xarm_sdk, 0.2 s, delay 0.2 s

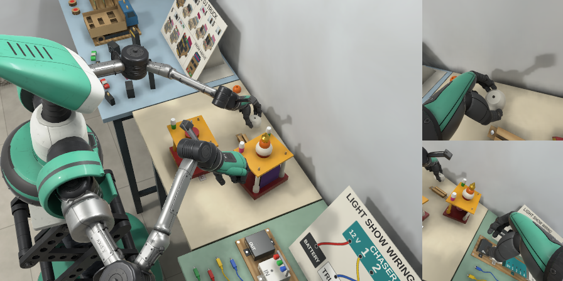R 438 -300 283, 0 0 -100, 100 0 0, 25, tips 14 27 125, 24 67 125, 6 67 125, -10 41 66, -21 39 59. L 706 46 60, 25 -28 -93, -75 -66 0, 46, tips 14 -17 124, 24 -77 126, 6 -79 125, -10 -40 60, -21 -40 54. Base. Camera 126 -907 1265, 25 59 -77, 92 -39 0
right.set_servo_cartesian([437.6, -300.4, 283.4, -179.8, 0.0, 90.2])
right.set_gripper_position(221)
right.move_thumb(14.4, 26.6, 124.6)
right.move_index(23.8, 66.6, 125.4)
right.move_middle(6.0, 66.7, 125.5)
right.move_ring(-9.7, 40.5, 66.1)
right.move_little(-21.5, 39.3, 59.4)
left.set_servo_cartesian([705.6, 46.2, 59.6, -179.8, -22.0, -49.0])
left.set_gripper_position(408)
left.move_thumb(14.4, -16.8, 124.3)
left.move_index(24.3, -76.6, 125.6)
left.move_middle(5.8, -79.3, 124.8)
left.move_ring(-9.7, -39.7, 59.5)
left.move_little(-21.3, -40.0, 54.1)
base.move(0.0, 0.0, 0.0)

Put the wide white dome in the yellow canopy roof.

right.set_servo_cartesian([437.2, -300.2, 283.4, -179.8, 0.0, 90.2])
right.set_gripper_position(220)
right.move_thumb(14.5, 26.3, 124.5)
right.move_index(23.7, 66.8, 125.4)
right.move_ring(-9.8, 40.6, 65.4)
right.move_little(-21.3, 39.4, 59.4)
left.set_servo_cartesian([630.7, 33.8, 124.8, -179.9, -21.9, -69.8])
left.set_gripper_position(280)
left.move_thumb(15.2, -27.3, 123.2)
left.move_index(22.7, -70.6, 125.0)
left.move_middle(5.8, -75.5, 124.3)
left.move_ring(-9.7, -41.1, 56.9)
left.move_little(-21.4, -41.3, 51.6)
base.move(-0.2, 0.2, 0.0)
